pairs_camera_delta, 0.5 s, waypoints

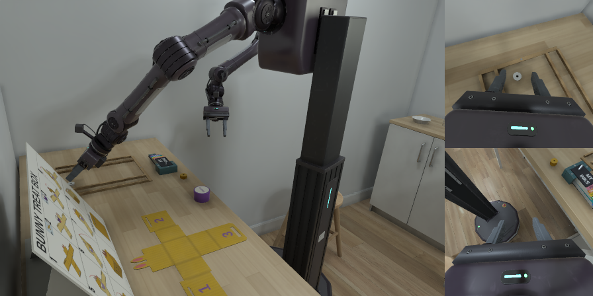R -24 -62 1409, 4 94 -33, -99 -1 -14, 59. L -500 85 1096, -73 66 20, -9 -38 92, 54. Base. Camera 1379, 5 -92 -38

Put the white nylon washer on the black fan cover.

R: position x=+0 y=+0 z=+0 rotation rx=+0.0 ry=+0.0 rz=+0.0 | L: position x=-4 y=+10 z=+1 rotation rx=-0.2 ry=-0.8 rz=-0.1 | base forward=+0 left=+0 turn_left=+0.0
